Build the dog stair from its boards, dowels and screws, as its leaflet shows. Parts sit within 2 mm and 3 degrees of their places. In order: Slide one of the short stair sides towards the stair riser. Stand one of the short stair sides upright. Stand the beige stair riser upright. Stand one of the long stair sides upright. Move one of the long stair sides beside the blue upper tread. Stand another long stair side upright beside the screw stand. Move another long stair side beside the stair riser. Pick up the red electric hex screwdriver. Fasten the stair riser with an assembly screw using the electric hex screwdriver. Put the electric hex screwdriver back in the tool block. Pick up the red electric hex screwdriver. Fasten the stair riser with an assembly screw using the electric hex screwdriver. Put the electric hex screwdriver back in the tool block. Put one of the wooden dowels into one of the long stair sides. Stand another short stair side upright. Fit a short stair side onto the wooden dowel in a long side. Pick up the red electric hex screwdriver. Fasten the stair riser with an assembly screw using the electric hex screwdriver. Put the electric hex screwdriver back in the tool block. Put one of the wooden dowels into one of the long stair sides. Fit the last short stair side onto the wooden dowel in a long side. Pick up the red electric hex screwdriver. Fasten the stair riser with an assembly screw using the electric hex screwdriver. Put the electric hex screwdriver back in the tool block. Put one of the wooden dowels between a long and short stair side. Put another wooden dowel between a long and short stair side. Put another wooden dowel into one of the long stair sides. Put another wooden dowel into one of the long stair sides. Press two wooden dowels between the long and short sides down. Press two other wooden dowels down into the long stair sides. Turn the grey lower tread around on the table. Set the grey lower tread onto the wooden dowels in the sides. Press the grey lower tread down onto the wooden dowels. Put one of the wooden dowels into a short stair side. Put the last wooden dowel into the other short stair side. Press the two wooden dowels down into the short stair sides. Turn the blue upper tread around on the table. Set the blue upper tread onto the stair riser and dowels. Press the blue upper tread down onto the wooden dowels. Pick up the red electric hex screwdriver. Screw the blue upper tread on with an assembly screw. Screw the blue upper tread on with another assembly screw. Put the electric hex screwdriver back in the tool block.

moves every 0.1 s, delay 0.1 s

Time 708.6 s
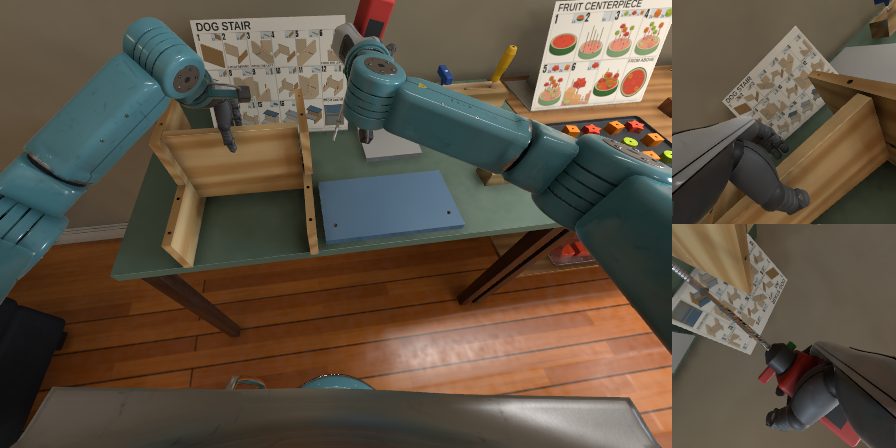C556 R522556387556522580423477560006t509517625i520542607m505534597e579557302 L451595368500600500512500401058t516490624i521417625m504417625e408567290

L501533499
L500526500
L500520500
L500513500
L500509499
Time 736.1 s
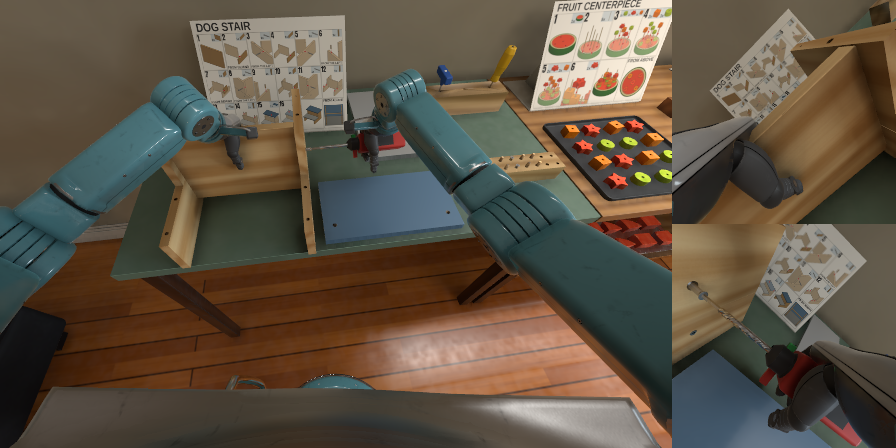C556 R524617377499599484487516598005t506518625i520542607m505534597e563572298 L449607369500600503513503401011t515477623i521451625m505450625e407572287

hold
R489499498
hold
hold
R489499498
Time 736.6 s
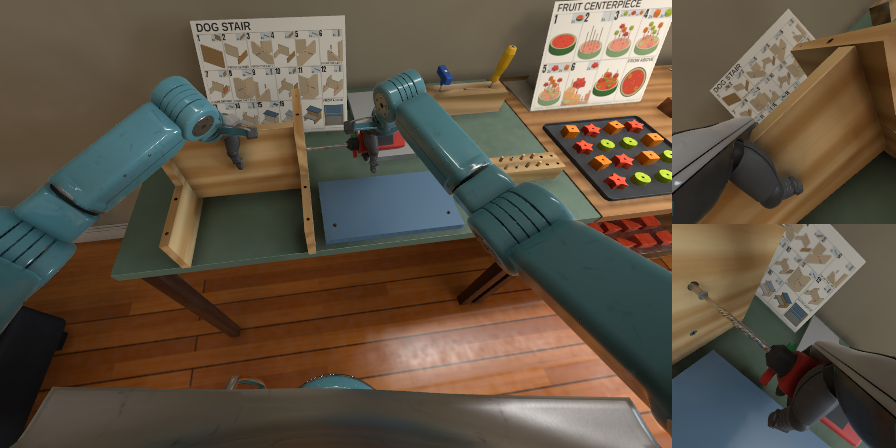C556 R524617377499599484487516598005t506518625i520542607m505534597e563572298 L449607369500600503513503401011t515477623i521451625m505450625e407572287

hold
R488499498
hold
hold
hold
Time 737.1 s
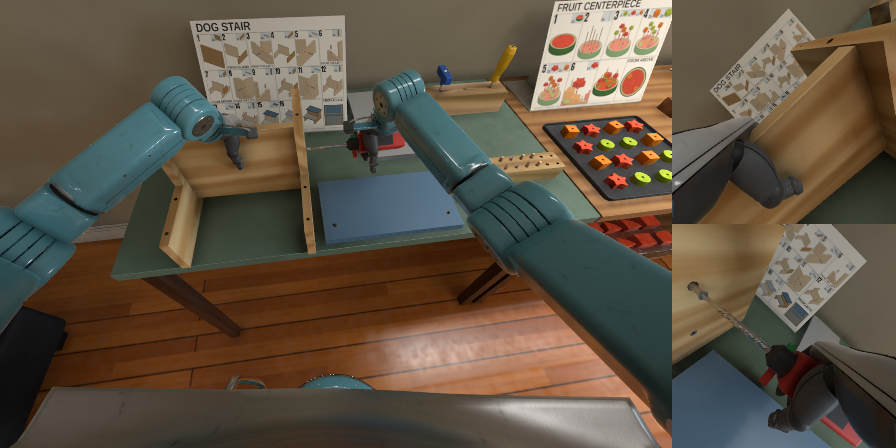C556 R524617377499599484487516598005t506518625i520542607m505534597e562572298 L449607369500600503513503401011t515477623i521451625m505450625e407572287

hold
hold
hold
hold
hold
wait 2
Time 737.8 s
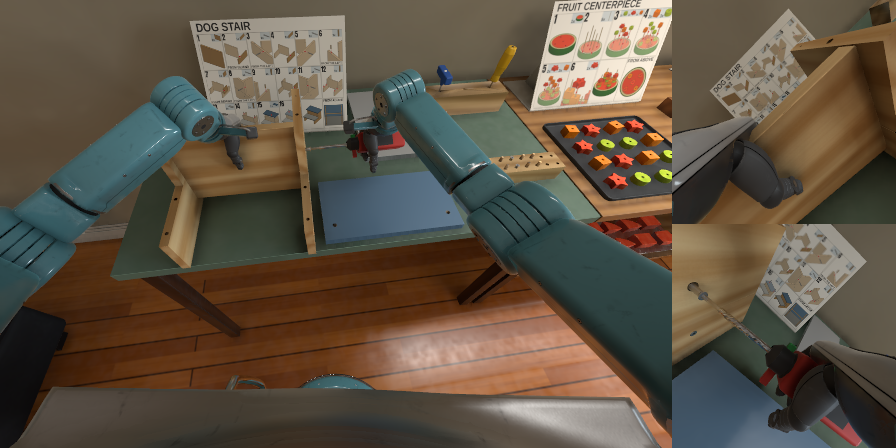C556 R524617377499599484487516598005t506518625i520542607m505534597e562572298 L449607369500600503513503401011t515477623i521451625m505450625e407572287

R489498498
hold
hold
hold
R489499498
